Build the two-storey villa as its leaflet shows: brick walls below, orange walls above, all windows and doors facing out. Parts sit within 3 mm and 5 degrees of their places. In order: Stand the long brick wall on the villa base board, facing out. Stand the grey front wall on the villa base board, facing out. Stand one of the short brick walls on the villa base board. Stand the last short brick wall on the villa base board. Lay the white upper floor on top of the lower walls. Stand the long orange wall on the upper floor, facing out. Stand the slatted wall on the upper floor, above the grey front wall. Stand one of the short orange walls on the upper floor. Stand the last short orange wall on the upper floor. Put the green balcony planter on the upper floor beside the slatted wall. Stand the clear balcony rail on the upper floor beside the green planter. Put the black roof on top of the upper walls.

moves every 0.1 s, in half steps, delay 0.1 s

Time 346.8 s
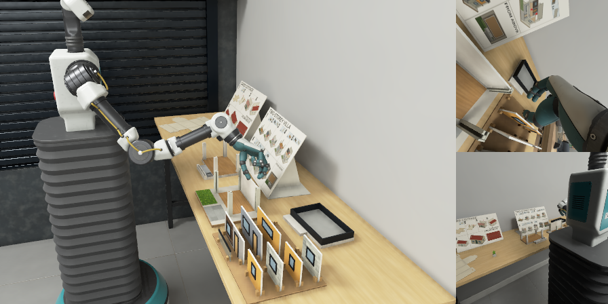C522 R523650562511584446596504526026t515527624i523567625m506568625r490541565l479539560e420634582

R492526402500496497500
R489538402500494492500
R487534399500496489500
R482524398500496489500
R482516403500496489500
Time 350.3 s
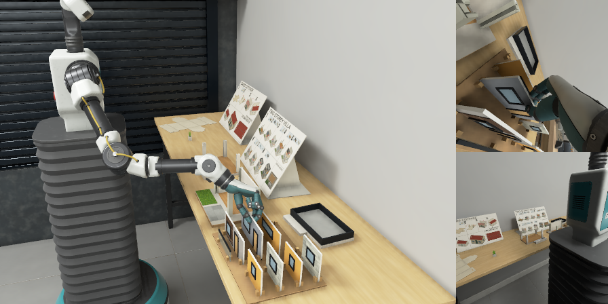C522 R519667522522582447595495532000t515539624i524554625m506554625r490541561l479540555e408628553

R498390504l500500498
R497382511r500501497l500500498
R494402534499498501500
R493436568496494504500l500501498
R489474599494492506500r499501499
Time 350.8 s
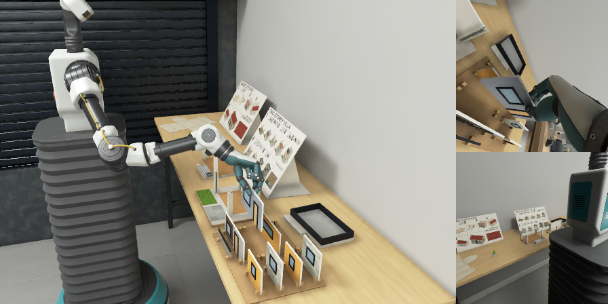C522 R519643526523582447594495533000t515539624i524554625m506554625r490541557l479540552e408620545

R486496613496492504500
R479504614497494503500
R475502613496496501500
R468494608
R462486608499498499500
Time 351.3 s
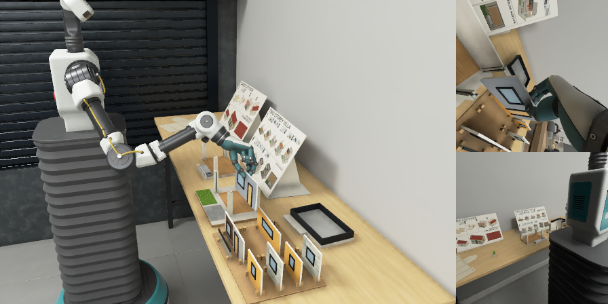C522 R515642553524580445592499538000t515539624i524554625m506554625r490542556l478541551e409631558

R454478602500502497500
R445472599503504497500
R437472593504508499500
R432478585506510497500
R439496567507512499500
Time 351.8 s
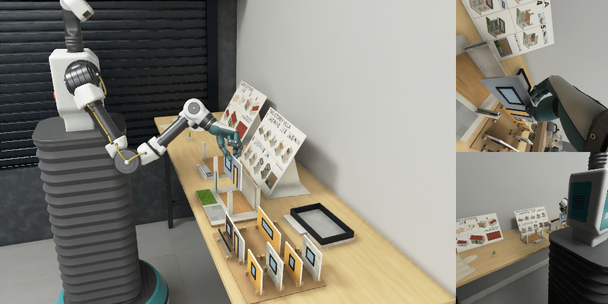C522 R502637578524580445593497535000t515539624i524554625m506554625r490542556l478541551e407643580

R457516541507508499500
R477522519503504500500
R490514507
hold
hold
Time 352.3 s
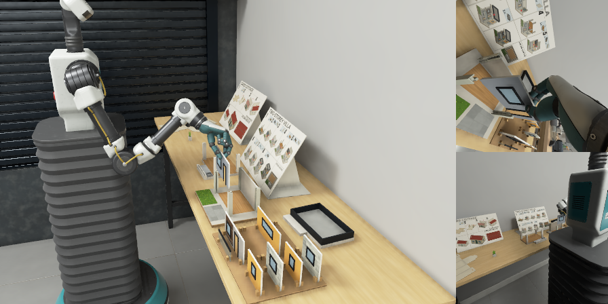C522 R494640586522582447595495531000t515539624i524554625m506554625r490542556l478541551e401648592

Rm500491496r500501499l500501500
hold
hold
R499500501
R499504501499498499500
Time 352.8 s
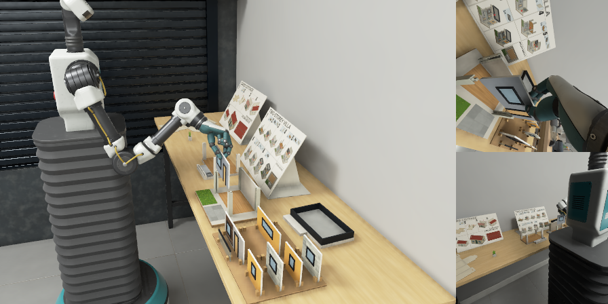C522 R494640586522582447595495531000t515539624i524554625m507554626r490543556l478542551e401648592

R496508501
R496508501497496497500
R497508503
R499506501
R499504501t503515495m498490495
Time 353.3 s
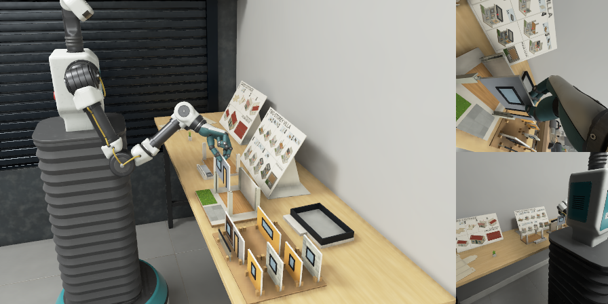C522 R494642586524581446594494533000t515539624i524554625m507554626r490543556l478542551e398649591

R499502501
R497502503
R497502503
R499504501
R500506503
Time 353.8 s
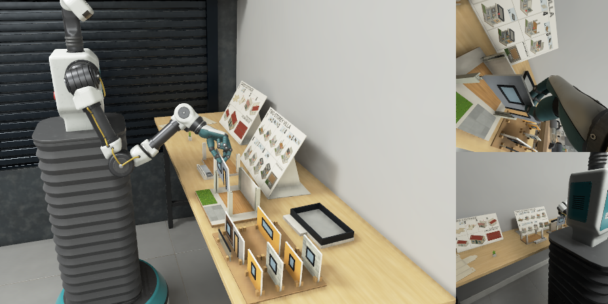C522 R494644586524581446594494533000t516538625i524553625m506553625r490543556l478542551e397650591

R499504501
hold
R499498501
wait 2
R499474501t502516494
R499456501
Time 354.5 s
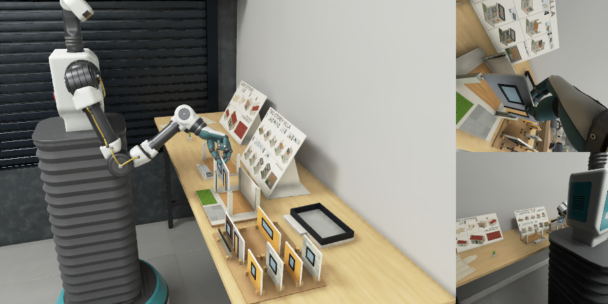C522 R494645586524581446594494533000t516538625i524553625m506553625r490543556l478542551e397650591

R499460501
R497484503
hold
hold
hold
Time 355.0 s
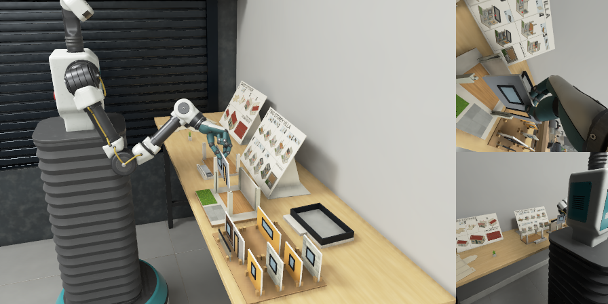C522 R494639586524581446594494533000t516538624i524554625m506553625r490543556l478542551e400648592

R498504504492496500500
R500510506484492501500
R497510506486492503500
hold
hold
hold
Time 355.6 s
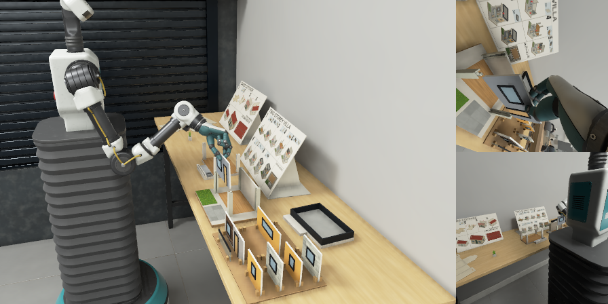C522 R494641586526577441593498537000t516538624i524554625m506553625r490543556l478542551e398649594

Rt501516494i497492497
hold
R499496501506500503500
R500496500508500506500
R500496500507500504500
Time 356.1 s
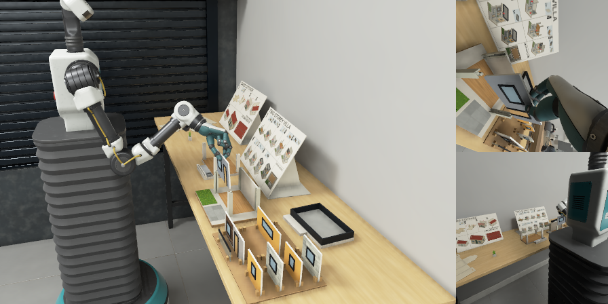C522 R494641586525578442593498537000t515538624i523554626m505552625r490543556l478542551e399649593

hold
hold
hold
R497498503501498501500
R499502501503494506500
R499504501503494506500
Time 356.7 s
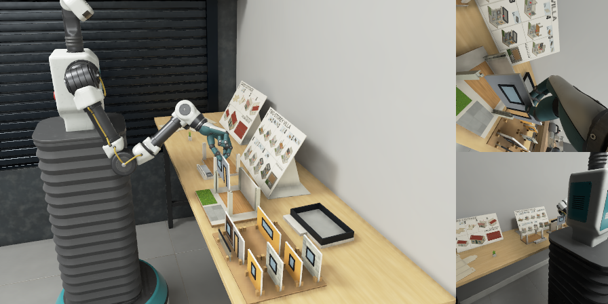C522 R494641586523580445593499538000t515538624i523554626m505552625r490543556l478542551e400648591

R499504501t500516495
R497502503
R496502501
R496502501
R499504499
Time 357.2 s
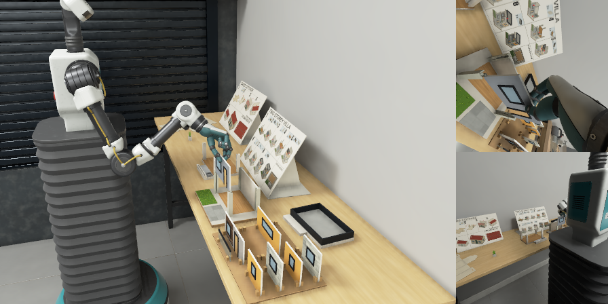C522 R494643586523581447592501540000t515538625i523554625m505552625r490543556l478542551e400648590

R500504500
R500506503
R498504504
hold
hold
